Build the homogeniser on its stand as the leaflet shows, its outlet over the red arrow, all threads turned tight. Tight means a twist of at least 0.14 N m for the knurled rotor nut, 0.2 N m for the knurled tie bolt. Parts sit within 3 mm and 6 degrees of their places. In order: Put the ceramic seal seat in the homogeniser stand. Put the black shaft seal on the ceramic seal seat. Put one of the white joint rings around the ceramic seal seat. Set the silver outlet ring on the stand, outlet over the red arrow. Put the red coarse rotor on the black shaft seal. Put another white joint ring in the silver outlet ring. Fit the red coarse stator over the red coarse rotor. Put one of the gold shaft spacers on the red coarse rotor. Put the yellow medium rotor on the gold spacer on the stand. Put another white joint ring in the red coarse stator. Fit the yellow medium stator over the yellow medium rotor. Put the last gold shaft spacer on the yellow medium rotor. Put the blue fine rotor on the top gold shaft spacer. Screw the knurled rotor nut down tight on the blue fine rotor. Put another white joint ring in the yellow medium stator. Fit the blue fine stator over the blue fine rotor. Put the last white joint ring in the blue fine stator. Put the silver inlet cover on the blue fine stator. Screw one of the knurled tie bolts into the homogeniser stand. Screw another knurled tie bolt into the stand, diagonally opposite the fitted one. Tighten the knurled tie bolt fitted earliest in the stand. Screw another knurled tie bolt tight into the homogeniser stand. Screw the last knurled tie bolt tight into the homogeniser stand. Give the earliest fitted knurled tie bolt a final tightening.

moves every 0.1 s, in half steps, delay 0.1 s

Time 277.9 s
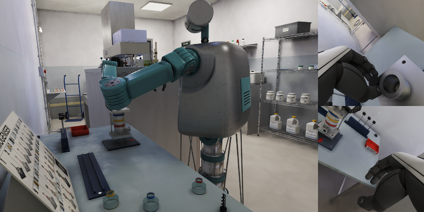C510 R499531599499600500402499481038t514520624i524573625m507573625e583490645 L434543524500600499536500407018t516470624i523436625m506436625e461518436

L499500502499622498500t501478492i498513496m500512495
L499500502500624500500t500484494i499510497m500509496
L499500502500626500500t500494498i499503499m500503499
L501498502500610500500t499500500i500499500m500499500e468470590
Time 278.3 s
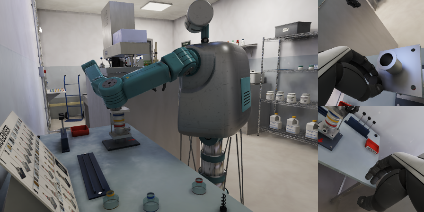C510 R499531599500600500402500481038t514520624i524573625m507573625e583490644 L433543523500600500453500412016t517468624i524437625m506437625e456518449

L501498502499526498500t499501500i500498500m500498500
L502500499498434501500t499500500i500498500
L503500497498386501500
L501500498500378500500
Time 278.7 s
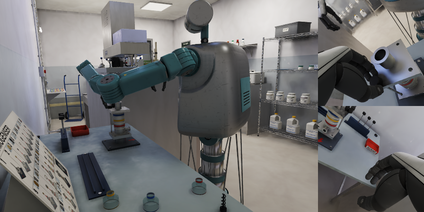C510 R499531599500600500402500481038t514520624i524573625m507573625e583490645 L433543524499600499443499418021t517471624i524434625m506435625e455516448

L501500502502380499500
L502500501502384499500t498501500m501499500
L504500501502386499500i500503500e520518476
L502500501502386499500e511542509
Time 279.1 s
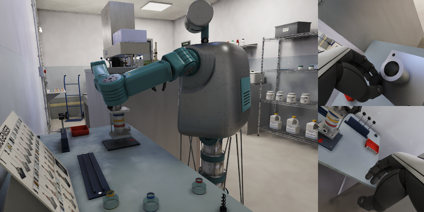C510 R499531599499600500402499481038t514520624i524573625m507573625e583490645 L433543524500600499514499401022t516471624i524434625m506434625e460514436

L499498502502448499500t500501500i500503500
L498498501500538500500t501495499i500501500m500502500
L497500497498598501500t501485496i499505499m499507498
L498500499500616500500t502477492i498509497m499510496
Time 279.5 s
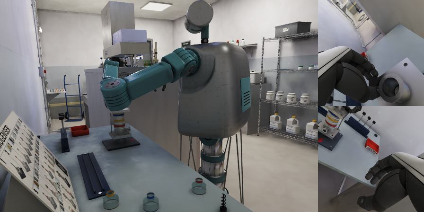C510 R499531599499600500402499481038t514520624i524573625m507573625e583490645 L434543524500600499536499407020t516470624i524436625m507434625e461518437

L498500501502622499500t501478492i498512496m499511496
L499500502502624499500t501478492i498513495m500511496
L499500502502626499500t500489497i499506498m500505498
L499500504499628498500t500501500i500499500m500499500e464474608
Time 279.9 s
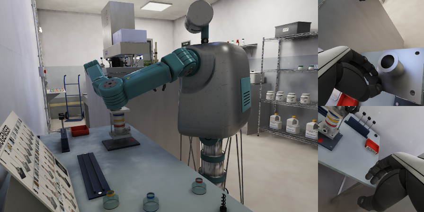C510 R499531599500600500402500481038t514520624i524573625m507573625e583490645 L433543523499600500453500412016t516468623i524437625m506436624e455518451

L501498504499574498500t500501500i500498500m500498500e477468559
L501498502500478500500
L502500499498406501500m500499500
L503500497500380500500m500501500
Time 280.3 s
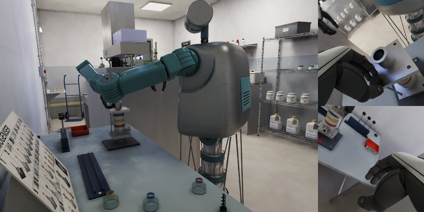C510 R499531599500600500402500481038t514520624i524573625m507573625e583490645 L433543524499600500434499424021t517470624i524434625m506434624e454515451

L502500499502378499500m500501500
L502500501502382499500
L502498501502402499500
L501498502504446501500t500498499
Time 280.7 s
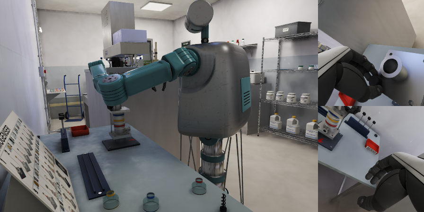C510 R499531599499600500402499481038t514520624i524573625m507573625e583490645 L434543523500600499513499401021t516470624i524434625m506435625e460514435

L501500502502482499500
Lt501497499
hold
L500498500500498500500t499502501i500500501m500500501
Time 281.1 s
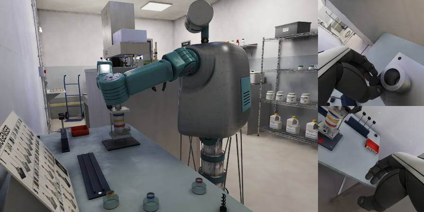C510 R499531599500600500402500481038t514520624i524573625m507573625e583490645 L434543524500600500528500404021t516470623i524434625m506435625e461514434

L501500502500462500500t499503501i500503501m500503501e507532510
L501500502500420500500m500504501e507552525
L500502500500456500500i500506500m500505500
L499500498500540500500t500493499i500503499m500503499
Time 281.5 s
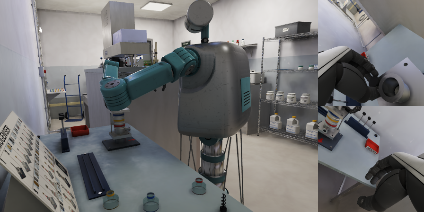C510 R499531599500600500402500482038t514520624i524573625m507573625e583490645 L434543524500600500556500417021t515473624i524437626m506436626e461520437

L499502496498598501500t501484496i499506497m500507496
L499500496500616500500t502476492i498510495m500510494
L500500500500620500500t502477491i498513495m500512494
L498498501500624500500t501478492i498514496m500513495
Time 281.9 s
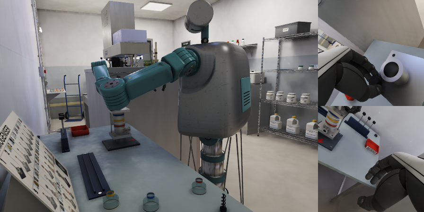C510 R499531599500600500402500481038t514520624i524573625m507573625e583490645 L433544524500600499484499401016t516468624i524437625m506437625e459519442

L500498500500626500500t500489497i499507498m500506498
L501498502500626500500t500501500i499500500m499500500e462468600
L501498502500572500500t500501500i499498500m499499500e474454547
L500498500500476500500t500501500i500498500m500498500
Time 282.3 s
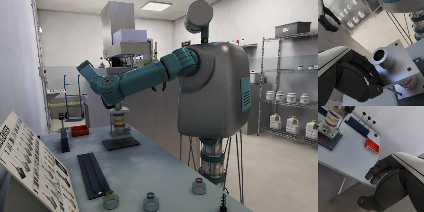C510 R499531599500600500402500482038t514520624i524573625m507573625e583490645 L433543524500600500421500439019t517471624i524437625m506437625e453516457

L501500498500404500500i500498500m500498500
L501502498500378500500
L500500500500376500500
L500498500502384501500
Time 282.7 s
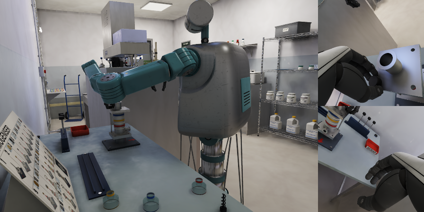C510 R499531599499600500402499481038t514520624i524573625m507573625e583490644 L433544524500600498483499401022t516471624i524434625m506434625e457513440

L502498499502390501500t499497500i500504500m501504500
L504500501502392501500t499496500i500505500m501505500e515516485
L501500502502402501500i500499500m501500500e508542512
L498500501502470499500t501493498i499503499m499505498
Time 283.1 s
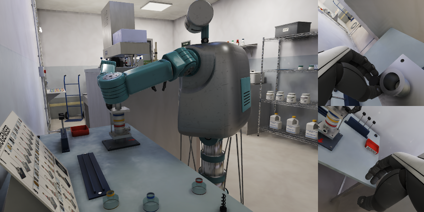C510 R499531599500600500402499482038t514520624i524573625m507573625e583490645 L434543524500600499555500417020t514471624i524436626m507435626e461515435

L499500498500552500500t503483495i498507498m499509496
L499500498500600500500t504475490i498513496m499513494
L498500501502612499500t502476491
L499500502500616500500i498514495m499513494
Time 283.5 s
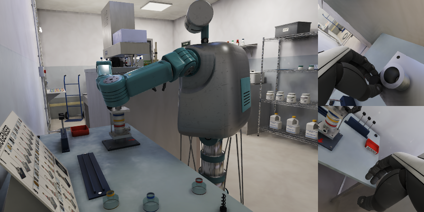C510 R499531599499600500402500481038t514520624i524573625m507573625e583490645 L433543523500600500504500400016t517468624i524436625m506437625e460515437

L499500502500620500500
L499498502500624500500t500488496i499507498m500506498
L501498502500626500500t500499500i500499500m501500500e465482610
L501498502500572500500t500501500m501498500e477470559
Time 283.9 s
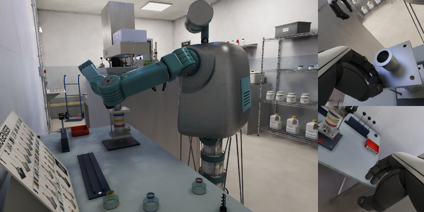C510 R499531599500600500402500481038t514520624i524573625m507573625e583490645 L433543524500600501426500433017t517469624i524436625m506437625e453515456

L501500502498478501500t500501500i500498500m500498500
L501500498498406501500t499500499i500498500m500497500
L501500498500378500500m500498500
L502500499500378500500m500499500
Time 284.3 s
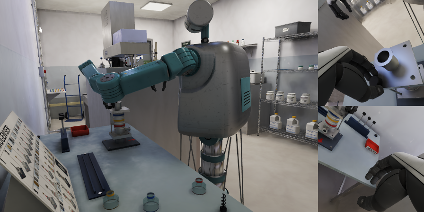C510 R499531599499600500402499481038t514520624i524573625m507573625e583490644 L433543524500600500452499412022t517471624i524434625m506434625e454514450

L502500501500384500500
L502500501502390499500t498502501i500504500m500503500
L502500501502392501500i500505500m500504500e515520485
L502498499502402501500i500505500m500505500e508542512
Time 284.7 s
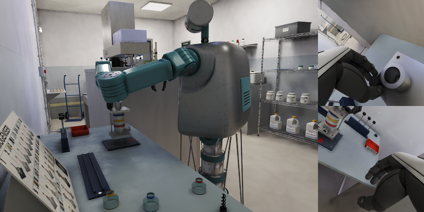C510 R499531599500600500402500481038t514520624i524573625m507573625e583490645 L434543524500600499541499409022t516473624i524436625m506435625e460513434

L500498500502470499500t499496499i500501499m500501499
L498500499500554500500t501486496i499505498m500506497
L497500497500600500500t502477492i498509496m500510495
L498498499500612500500t502476491i498512496m500511495
